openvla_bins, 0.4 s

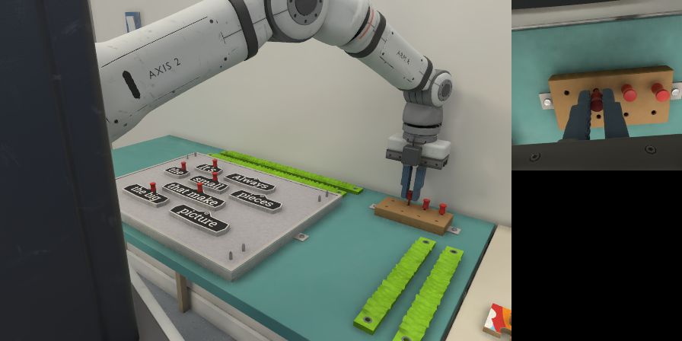R 332 49 795, 1 93 36, 77 23 -60, 12. Base. Camera 1183, 0 -93 -36

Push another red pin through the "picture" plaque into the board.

84 103 113 128 128 128 0 128 128 128
